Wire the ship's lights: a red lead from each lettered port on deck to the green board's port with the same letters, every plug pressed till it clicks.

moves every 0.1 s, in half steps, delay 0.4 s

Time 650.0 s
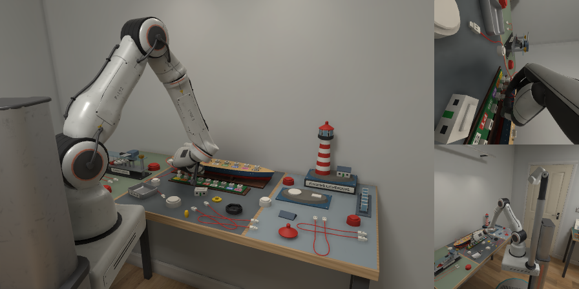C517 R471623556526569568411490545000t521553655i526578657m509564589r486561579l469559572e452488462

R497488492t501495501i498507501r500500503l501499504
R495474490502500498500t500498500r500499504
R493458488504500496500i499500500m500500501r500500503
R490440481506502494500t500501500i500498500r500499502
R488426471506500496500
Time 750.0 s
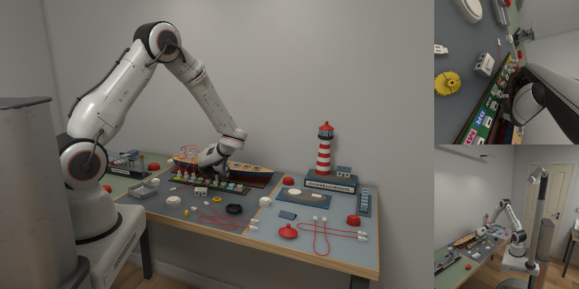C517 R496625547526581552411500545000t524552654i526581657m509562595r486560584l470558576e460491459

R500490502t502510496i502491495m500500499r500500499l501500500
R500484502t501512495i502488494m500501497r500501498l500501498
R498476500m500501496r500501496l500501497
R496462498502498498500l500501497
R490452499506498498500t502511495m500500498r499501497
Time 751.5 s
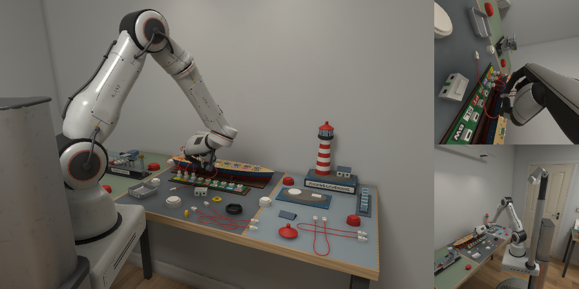C517 R481612551517574565411483542000t524553654i533579656m510563589r485561580l469559573e453485454

Rt504515493i500486493m500501498r500501498l500501499
R500498498t503512495i501489495m500500498
Rm499500500r500500499l501500500
Rt503512494m500499501r500500501
hold
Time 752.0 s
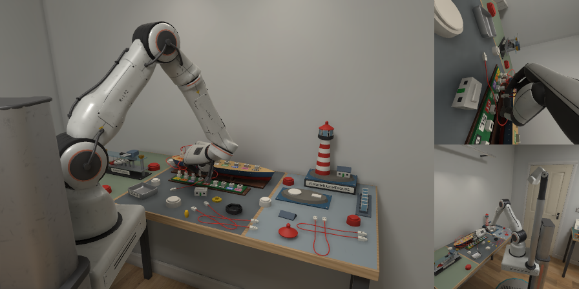C517 R479621552513574565412479542000t522554654i526580656m510564589r486562579l468560571e459491460

R498492498
R498474498502500498500
R496452496504500496500
R489432491506502496500
R481416483504504500500
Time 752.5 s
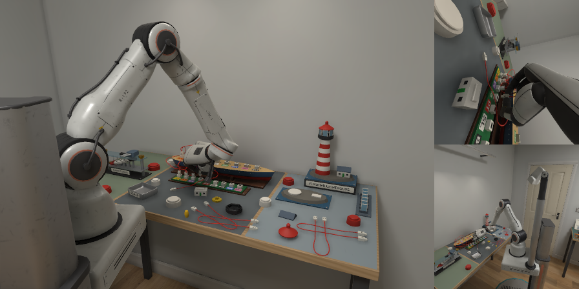C517 R479621552513575565412479542000t523553654i526580657m509564588r486562579l469560571e459491460

R470402474497510508500t503513494i503487493l501500501
R459402465489518519500t503515493i503485492m500500501
R448416456482524529500t503518491i503483490
R444436454477528538500t504521489i503480488
R446464456473528544500t505523488i505478487
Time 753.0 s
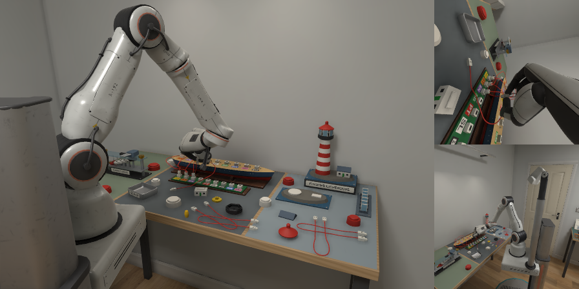C517 R476604550516573567413479544000t523553654i526580657m509564588r486562579l469560571e451483452

R453490458471528546500t505525486i505476485
R457510461470528546500t505526485
R457524463467530545500
R459538465467528545500
R463550467465526545500
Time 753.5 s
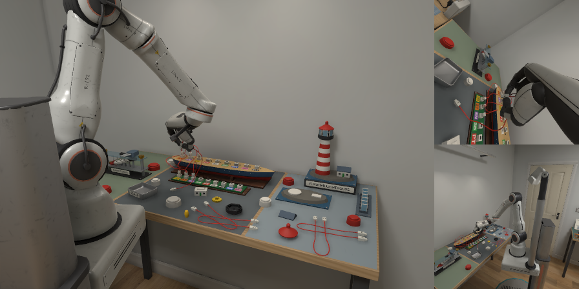C517 R462587537504588548436465569000t523554654i526580656m509564589r486562579l469560572e431471435

R468564470465524543500
R468578470463522541500
R470594472461520541500
R476600478465518535500
R483594485474510526500
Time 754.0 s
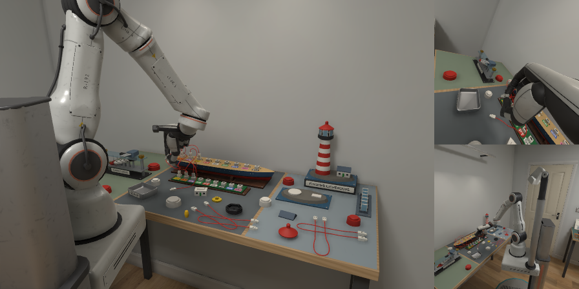C517 R449598526473594522474471592000t523554654i526580656m509564589r486562579l469560572e430471434

R489578491481504517500
R496558496489502509500
R498540498494502504500
R500526498
R500518498500500498500t505525486
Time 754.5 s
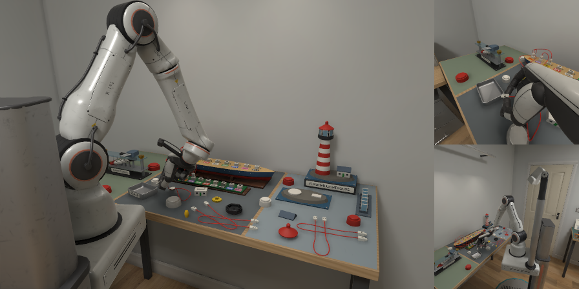C517 R440623519444583500494496600000t523554654i526580656m509564589r486562579l469560572e447481451

R500512498t505521489i504480488m500501499r500500499l500500499
R500508500t504517491i503484491m500501497r499501497l500501498
R500504500t503513494i502488494
R500504498t503514494i503487493m500500499r500500499l501500500
Rt503517492i503484491m500499501r500499501l501499501
